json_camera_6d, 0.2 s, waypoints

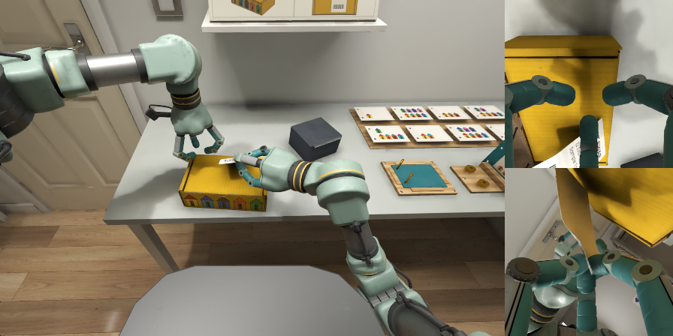R -29 -16 541, -75 -20 63, -57 68 -46, 0, tips 0 -8 142, 5 3 142, -6 1 141. L -139 -42 608, 0 66 75, -43 -68 60, 28, tips 0 22 132, 19 -11 132, -19 -11 132. Base. Head 0 47. Camera 531, 0 -68 -73
{"right": {"position": [-0.029, -0.016, 0.541], "rotation": [0.345, 0.702, 0.623, -0.568, 0.684, -0.458], "gripper": 0.000, "thumb": [0.000, -0.008, 0.142], "index": [0.005, 0.003, 0.142], "middle": [-0.006, 0.001, 0.141]}, "left": {"position": [-0.139, -0.042, 0.608], "rotation": [-0.901, 0.324, -0.289, -0.434, -0.676, 0.596], "gripper": 0.028, "thumb": [0.000, 0.022, 0.132], "index": [0.019, -0.011, 0.132], "middle": [-0.019, -0.011, 0.132]}, "base": [0.000, 0.000, 0.000], "head": [0.000, 0.821]}

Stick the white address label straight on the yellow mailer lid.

{"right": {"position": [-0.032, 0.015, 0.555], "rotation": [0.344, 0.704, 0.621, -0.570, 0.682, -0.458], "gripper": 0.007, "thumb": [0.000, 0.006, 0.133], "index": [-0.012, -0.008, 0.128], "middle": [0.012, -0.008, 0.128]}, "left": {"position": [-0.139, -0.042, 0.608], "rotation": [-0.901, 0.323, -0.290, -0.434, -0.676, 0.595], "gripper": 0.028, "thumb": [0.000, 0.022, 0.132], "index": [0.019, -0.011, 0.132], "middle": [-0.019, -0.011, 0.132]}, "base": [0.000, 0.000, 0.000], "head": [-0.002, 0.821]}
